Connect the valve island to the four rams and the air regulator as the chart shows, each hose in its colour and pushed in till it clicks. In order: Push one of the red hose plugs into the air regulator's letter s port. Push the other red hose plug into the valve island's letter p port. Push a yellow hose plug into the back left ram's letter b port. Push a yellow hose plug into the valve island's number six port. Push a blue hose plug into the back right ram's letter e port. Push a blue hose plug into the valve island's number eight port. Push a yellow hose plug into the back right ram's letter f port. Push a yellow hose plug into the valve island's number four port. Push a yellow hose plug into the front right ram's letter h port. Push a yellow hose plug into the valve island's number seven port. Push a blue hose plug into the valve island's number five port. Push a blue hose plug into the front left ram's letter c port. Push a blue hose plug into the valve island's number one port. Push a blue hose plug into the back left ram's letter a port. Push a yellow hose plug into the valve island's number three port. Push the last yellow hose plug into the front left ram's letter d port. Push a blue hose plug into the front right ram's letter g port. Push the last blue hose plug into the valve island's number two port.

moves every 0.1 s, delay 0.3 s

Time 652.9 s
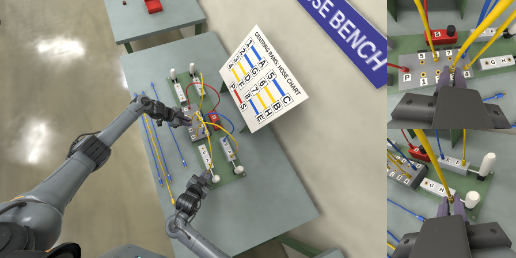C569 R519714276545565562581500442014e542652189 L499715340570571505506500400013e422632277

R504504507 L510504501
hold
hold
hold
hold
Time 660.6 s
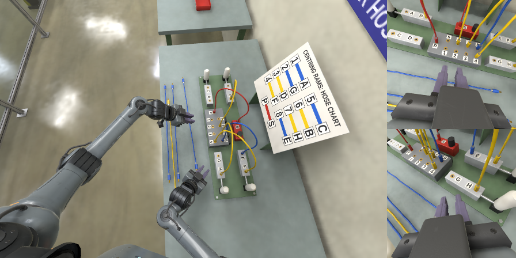C569 R516713279549564559577500437020e532649189 L501701340570570513518500402019e413635270

R500501500
hold
hold
hold
R495499496499498501500 L493499500500504502500
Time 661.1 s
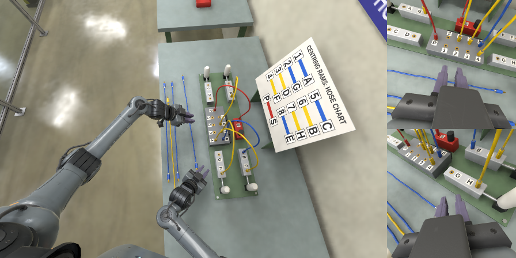C569 R516713279549564559577500437020e532650189 L501701340570570513518500402019e413636270

R491497492498496501500e500500487 L486497500499508505500
R491497493497494502500e501500484 L485496501499511508500
R493498495497493503500e505500485 L487497502499513510500
R495497498497492502500e507500487 L490497503500515510500
R495497499496492502500e506501489 L490498504500515510500
R495498500496492503500e505501491 L490498504501515511500
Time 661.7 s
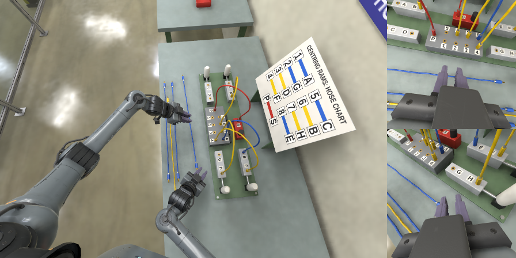C569 R513712276544567560581499441020e532650184 L496700340566575506508501400019e413632275

R495498502496492502500e505500492 L491498505501515511500
R496499503496492502500 L493499506502515510500
R496499504497493502500 L494499507503515510500
R497499504496493502500 L495500507503515510500
R496500505496492502500 L496500508503515510500
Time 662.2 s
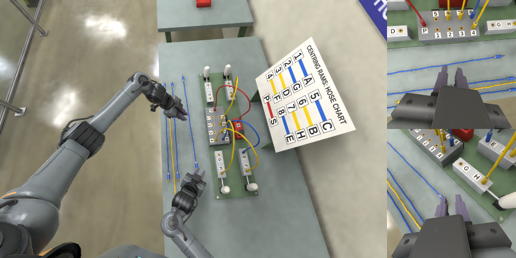C569 R510711276532573560589499454020e535650179 L491699342549587490480500402019e420622288

R497501507496492502500 L497501508504515510500
R497501507496492502500 L498502508505515509500
R497501507496492502500 L499503509506515509500
R498502507496492501500 L500503509506515509500
R498502507496492501500 L501504509506514508500
